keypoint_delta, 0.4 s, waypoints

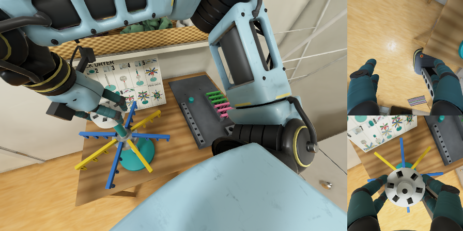R -176 244 187, 3 96 27, 99 0 -13, 64, tips 19 -40 131, 19 40 131, -19 40 131, -19 -41 131. L -482 337 -68, 0 100 0, 79 0 62, 112, tips 19 66 131, 19 -66 131, -19 -66 131, -19 66 131. Base. Head -38 54. Camera 573, 0 81 59, 100 0 0

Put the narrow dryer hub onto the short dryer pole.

R500511500514500499485500502t499512499i502480498m502482498r502521497 L500500500500500500500500500 B500500500 E502500
